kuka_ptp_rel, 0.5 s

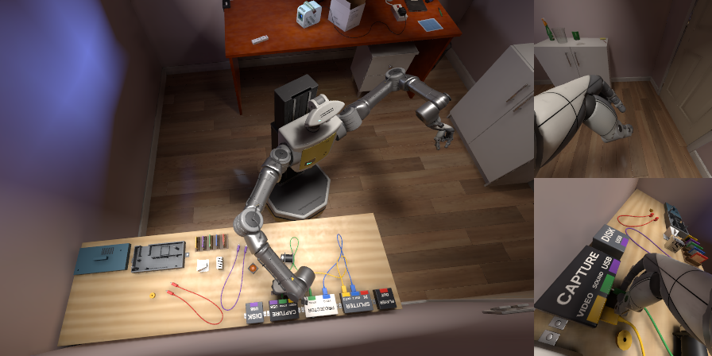R joints 93 76 -109 77 -95 88 -37, 609 -541 20, 20 -1 -98, -52 -85 -10, 0, tips 18 41 122, 20 63 124, 7 49 68, -11 46 61. L joints 133 126 -109 121 -113 82 -76, 470 541 242, 55 -15 -82, -26 -97 0, 16, tips 15 -28 134, 16 -74 136, 7 -47 80, -11 -43 71. Torso joints 454. Base. Camera 624 -586 1335, -40 21 -89, 52 85 -3

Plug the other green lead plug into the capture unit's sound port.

R: PTP_REL {A1 -0.44, A2 -0.69, A3 0.13, A4 -1.62, A5 0.12, A6 -0.31, A7 -0.88}
R: SET_thumb({thumb_x 2.0, thumb_y 16.7, thumb_z -10.9})
R: SET_index({index_x 4.6, index_y -14.4, index_z -13.1})
L: PTP_REL {A1 0.00, A2 -0.08, A3 -0.03, A4 -0.01, A5 -0.01, A6 0.00, A7 0.06}
L: GRIP(15.7)
